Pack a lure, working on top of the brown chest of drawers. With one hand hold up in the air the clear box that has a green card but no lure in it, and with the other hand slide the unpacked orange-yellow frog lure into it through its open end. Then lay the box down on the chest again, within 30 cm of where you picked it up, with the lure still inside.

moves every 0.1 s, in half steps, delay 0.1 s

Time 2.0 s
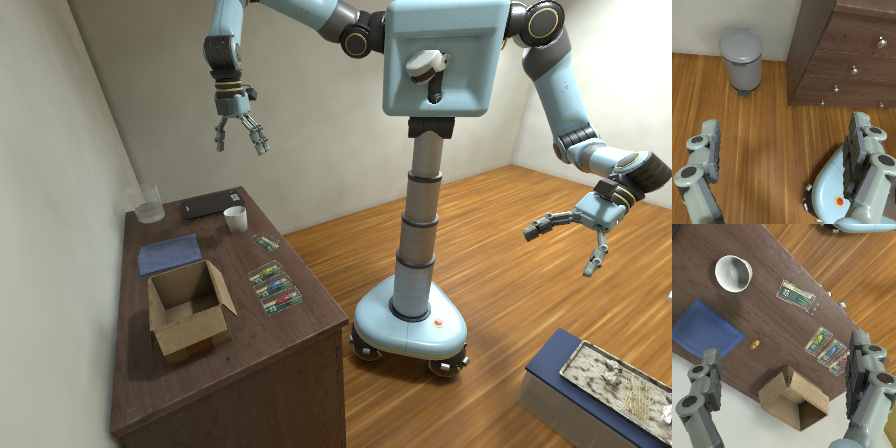C530 R435558447499600500597501475104e440457513 L609597377429566474455487588104e671568468

hold
R499500502
R497502503500498500500
R492506508500494500500
R487514514499488502500
R483520519497484501500
R481526524497482501500
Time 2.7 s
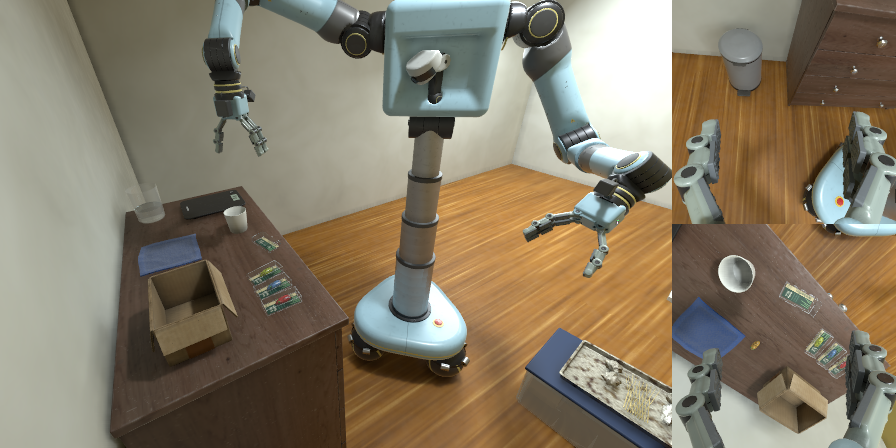C530 R432561449499600500598501481104e438462518 L609598377429566474455486588104e671568468

R478532525498478504500
R477540527498476504500
R479546528498474505500
R481552529498470505500
R484558526497468507500 L499498502
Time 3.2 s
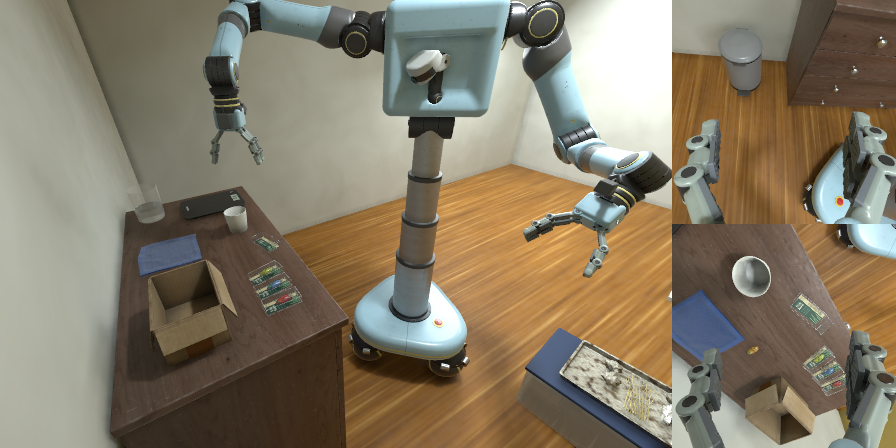C530 R427571456496600497600504503104e433482531 L609598377429566474455486588104e671568468

R489564521497470507500e502614551
R495568515497470507500e512618547
R503570512498470510500
R510570507498470510500
R518568499498472510500
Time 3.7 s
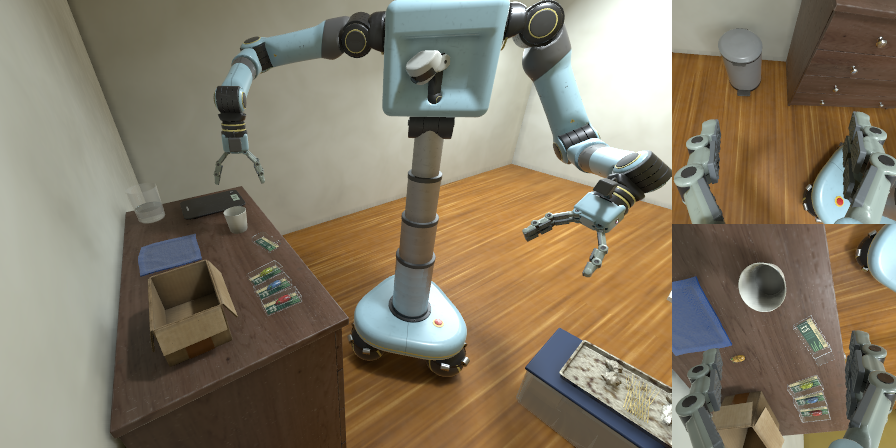C530 R425589461492599493594510531104e437514542 L609597377429566474455486588104e672568468

R524564495500474511500
R530560491500476511500
R534554487500480511500
R535548485500482509500
R536540483501484507500
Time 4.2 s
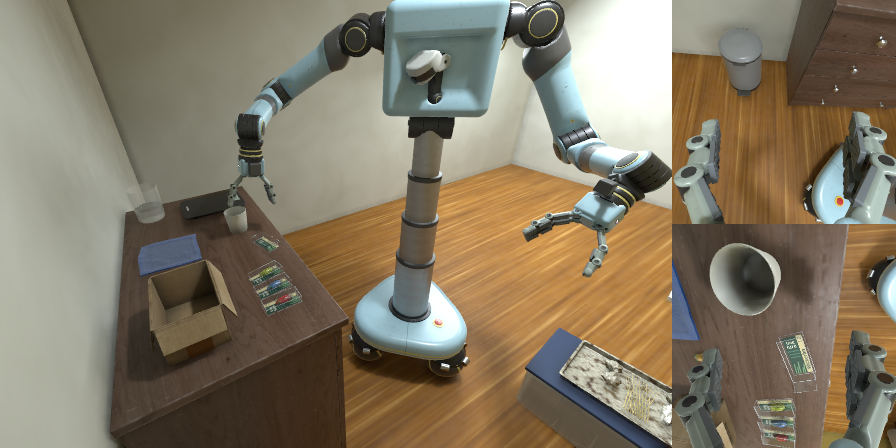C530 R432606459485598490584518552104e450543543 L609597377429566474455487588104e672568468

R536534483501486507500
R533526484502488505500
R530520487503490503500
R525516489501492503500
R517512490
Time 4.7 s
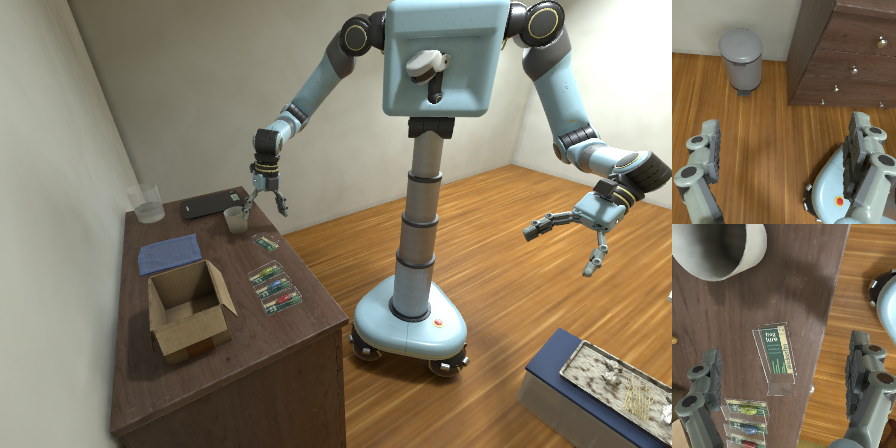C530 R441614455482598491576520562104e463557539 L609597377429566474455487588104e671568468

R511504494499498502500
hold
hold
R499500502
hold
R500500500500500500460
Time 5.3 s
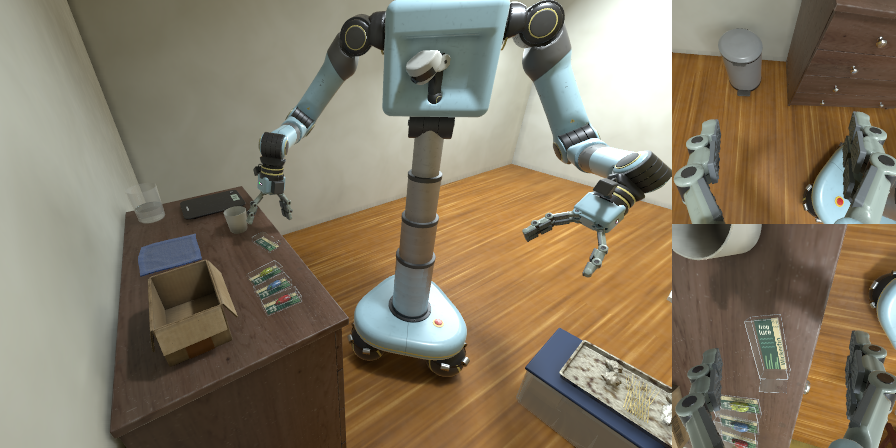C530 R443615454481598490575521563104e465559538 L609597377429566474455487588104e671568468

R497494497504498502500
R496488494507498503500
R490486487515496506500
R485486480522496510500
R483486475528496510500
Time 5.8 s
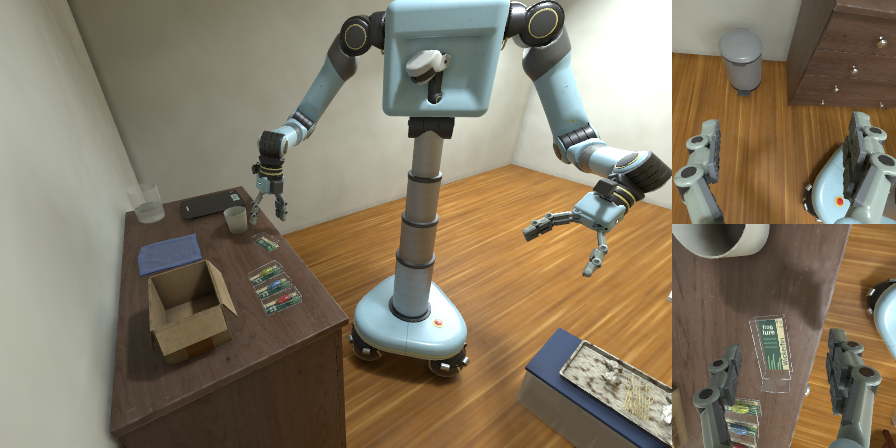C530 R442613452478597497573518566064e468563530 L609597378429566474455487588104e671568468

R485490474535494511500
R490490474535494509500
R495488476532496507500
R496490483525496507500
R500494489517498505500
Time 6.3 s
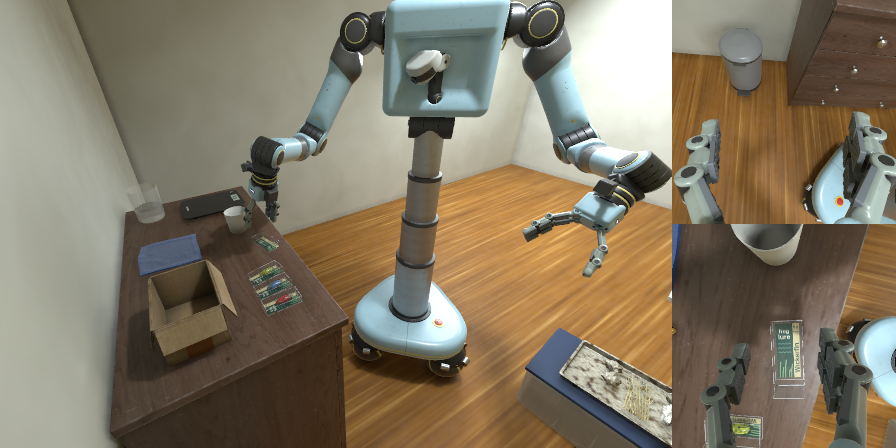C530 R439610445471593524569503573064e479568506 L609597377429566474455487588104e671568468

R501496494
R500498500502500501500
hold
hold
R499508502
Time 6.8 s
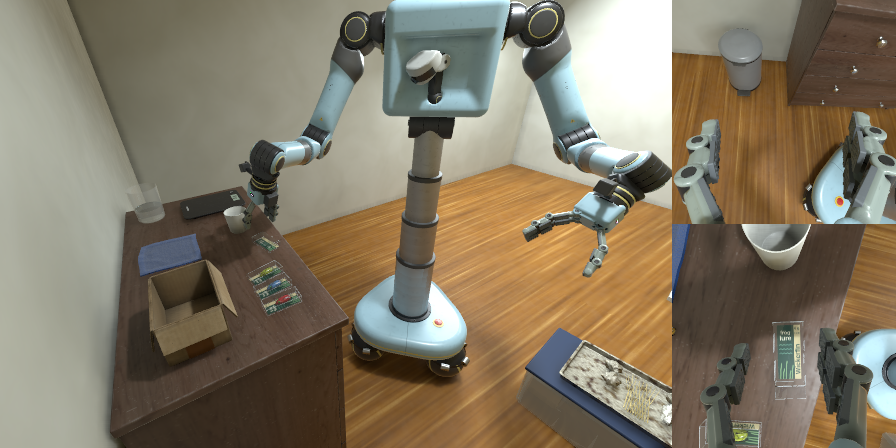C530 R439609445469591529568500573064e480568503 L609597377429566474455487588104e672568468

R498518504
R499530508
R497540512
R494546513
R493544512500498500500
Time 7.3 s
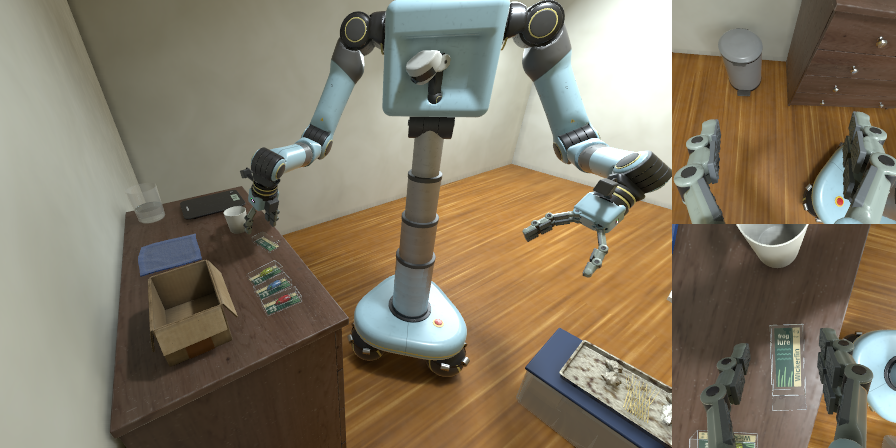C530 R438617446469591529568500573064e481570505 L609597377429566474455487588104e672568468

R493536512
R493526510499500502500
R493518506
R496512505
hold
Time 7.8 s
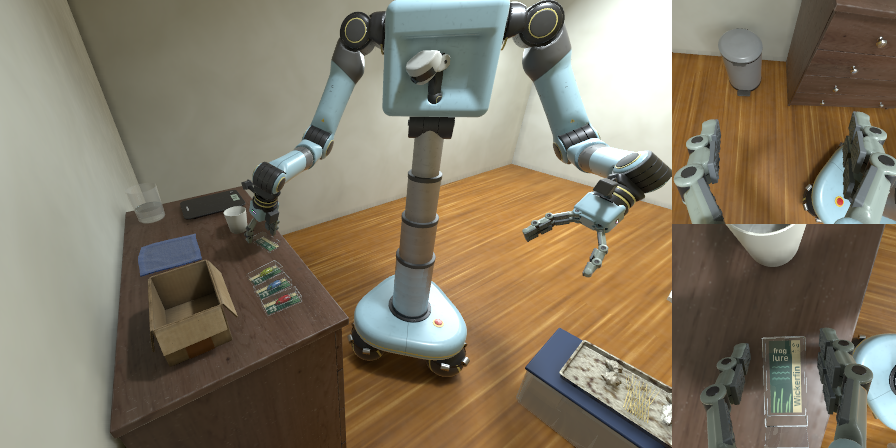C530 R436625449469590529568500573064e482570507 L609597377429566474455487588104e671568468

hold
R500498500500500500475
hold
hold
hold
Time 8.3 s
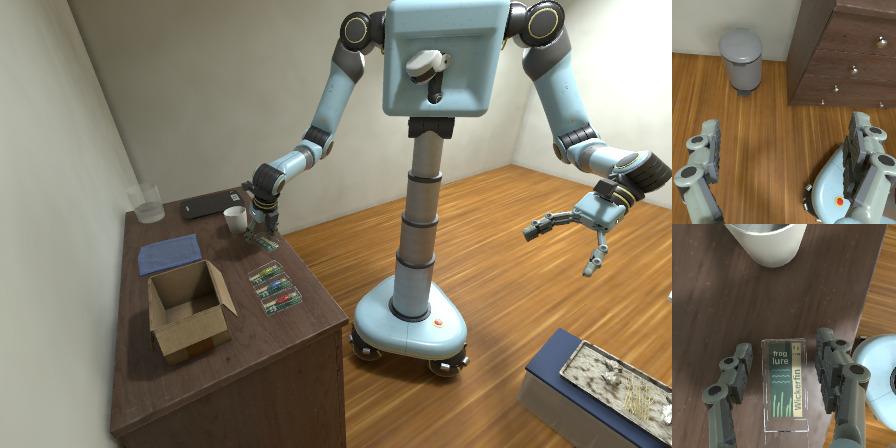C530 R436625449469590529568500573049e482570507 L609597377429566474455487588104e671568468

hold
hold
R500500500500500500497
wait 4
R503488499 L492496499498504504460
R507474494 L480494496494508508500
R510456487499498497500 L463490490490512513500
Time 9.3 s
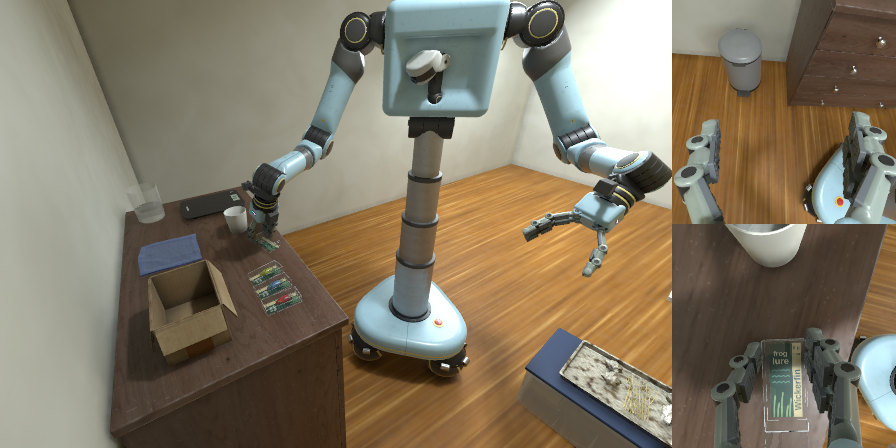C530 R436624449469590529568500573042e482570507 L608597377428564475457487589097e670568468

R518444479498498495500 L451484487488516519500
R529444465493494490500 L441478485483518523500
R540452450490490487500 L437478485481520524500
R548462436486484481500 L436478487481520524500
R554470427483480475500 L435476489480520526500
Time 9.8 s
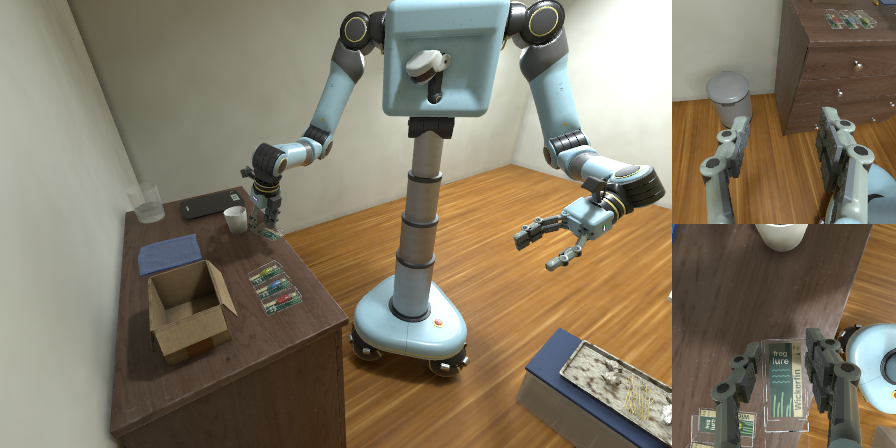C530 R444610439474594521563500577042e482569501 L593592374413546480474494596064e658571462

R561476426482480472500 L436476492480518526500
R564478428482480472500 L435476493480518526500
R565482430483478473500 L437474494480518526500
R569484432483478473500 L436472496480518526500
R570486435482480472500 L437472499478516525500
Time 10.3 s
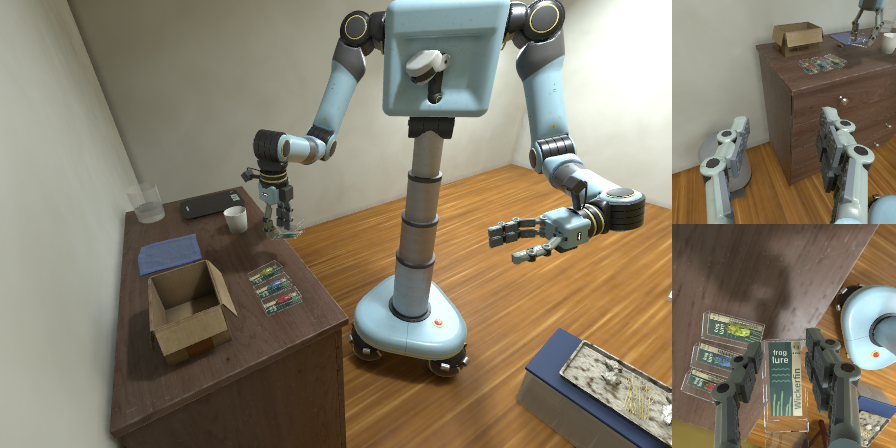C530 R460605420496600503547499588042e486567490 L576586371403520490491508599064e644571455

R574488436482480470500 L437472499477516527500
R577490440484480471500 L438470501477516527500
R577488438484480471500 L438470501478514525500
R579486439482480470500 L443472506480512526500
R578482442482482470500 L448472508481510522500
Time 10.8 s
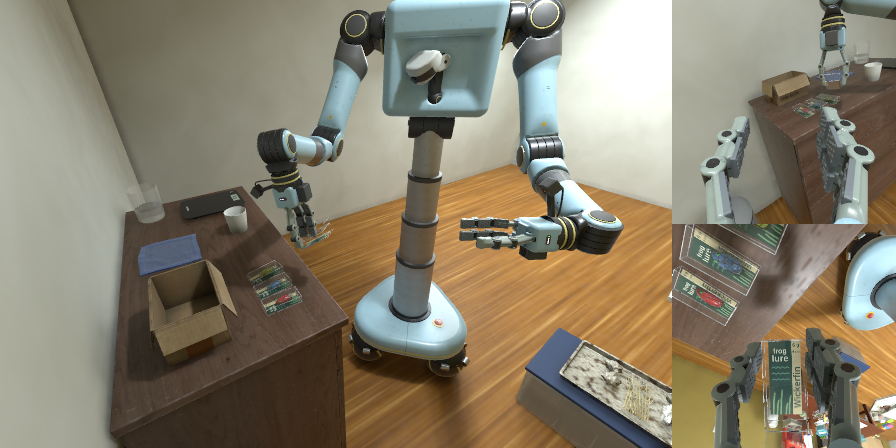C530 R480602402523597491530502595042e492564481 L559578371400494502501528596064e630567446

R580478443482482472500 L462478507486508518500
R579476445482482472500 L476486505491504511500
R581474446482482472500 L490494502496502505500
R580472448480482471500 L497498501
R581470450479482473500
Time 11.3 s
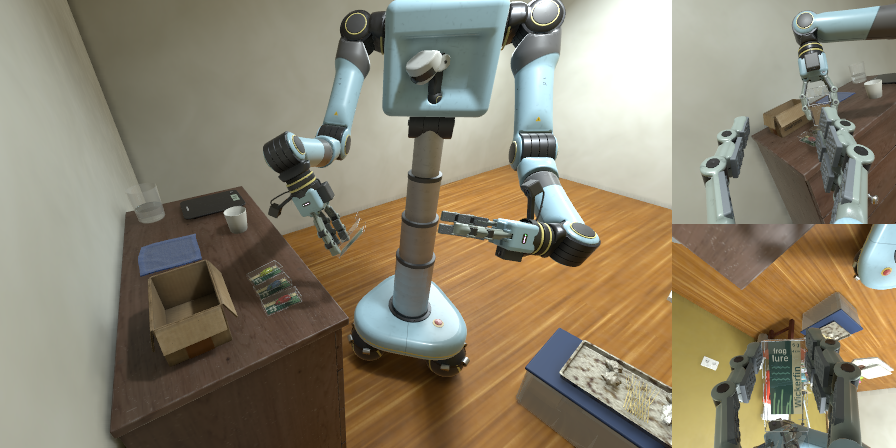C530 R502596387549585482515513598042e497560472 L552574372402483508501537593064e625564443

R581468450479482473500
R582468453480482471500
R583466455480484471500
R581468459481486474500
R574472465484488478500
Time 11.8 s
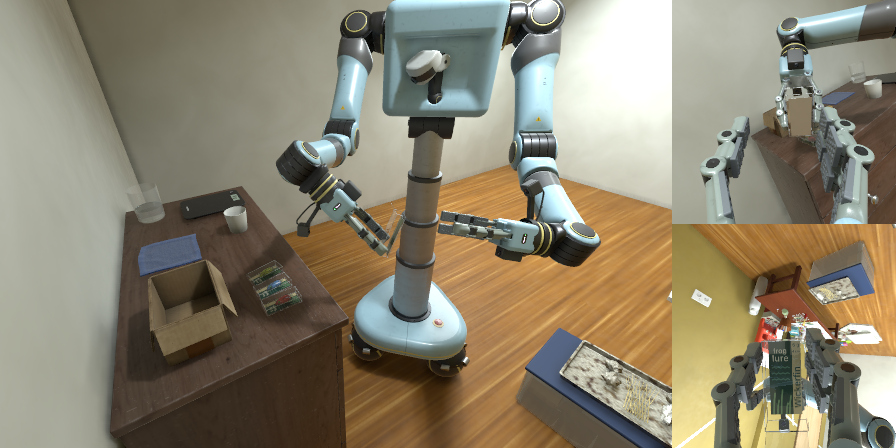C530 R524587374572566478504528596042e504555463 L551574372402483508501537593064e625564443

R556478477488490482500
R537484486492494488500
R516494494496498494500
R504498500
hold
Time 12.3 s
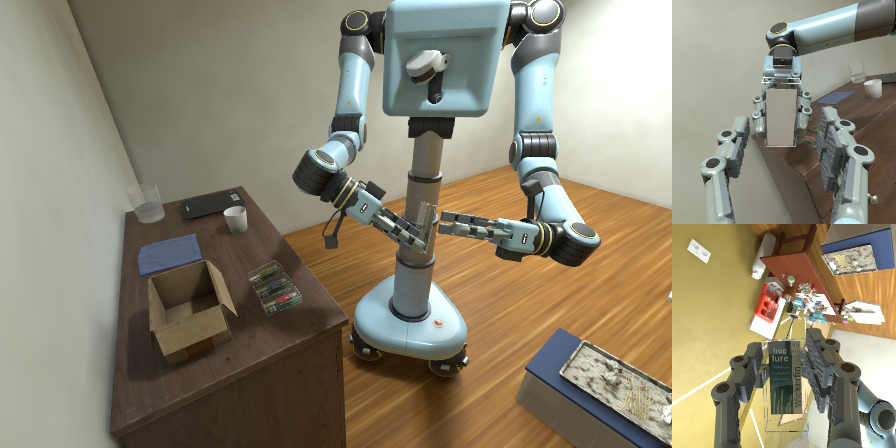C530 R535583369580555478501536593042e506552460 L552574372402483508501537593064e625564443

hold
E502499
E518491
E545477
E571465
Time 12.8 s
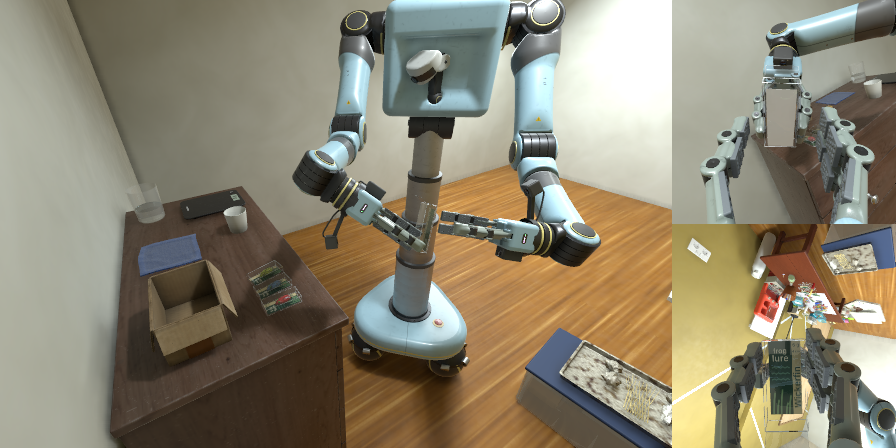C530 R535583370580555478501536593042e506552460 L552574372402483508501537593064e625564443

E580461
E565468
hold
hold
hold
